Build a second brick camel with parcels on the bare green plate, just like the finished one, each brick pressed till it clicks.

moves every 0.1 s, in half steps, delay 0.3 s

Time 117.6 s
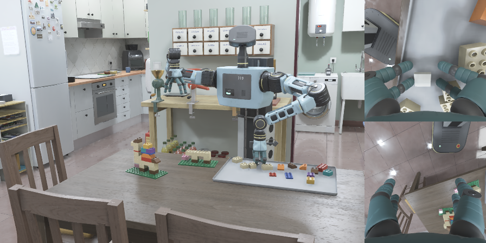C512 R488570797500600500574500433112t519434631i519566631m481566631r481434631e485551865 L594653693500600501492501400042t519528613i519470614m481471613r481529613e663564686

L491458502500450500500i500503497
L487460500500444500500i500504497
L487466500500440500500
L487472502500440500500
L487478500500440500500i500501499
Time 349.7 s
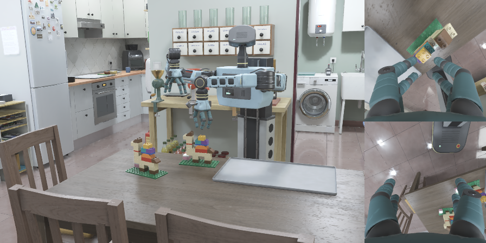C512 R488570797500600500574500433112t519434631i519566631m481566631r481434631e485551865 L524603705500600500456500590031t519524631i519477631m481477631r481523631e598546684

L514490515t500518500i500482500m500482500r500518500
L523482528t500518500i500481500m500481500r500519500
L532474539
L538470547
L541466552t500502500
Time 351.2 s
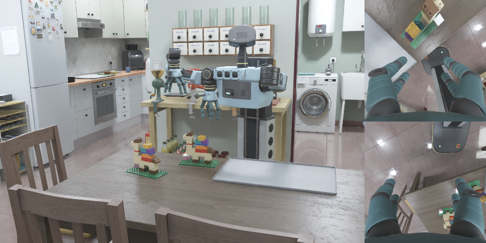C512 R488570797500600500574500433112t519434631i519566631m481566631r481434631e485551865 L535594719500600500456500590069t519543631i519457631m481458631r481543631e602541683

hold
hold
hold
hold
hold
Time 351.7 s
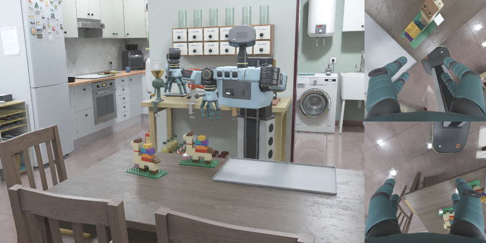C512 R488570797500600500574500433112t519434631i519566631m481566631r481434631e485551865 L535594719500600500456500590069t519543631i519457631m481458631r481543631e602541683

done
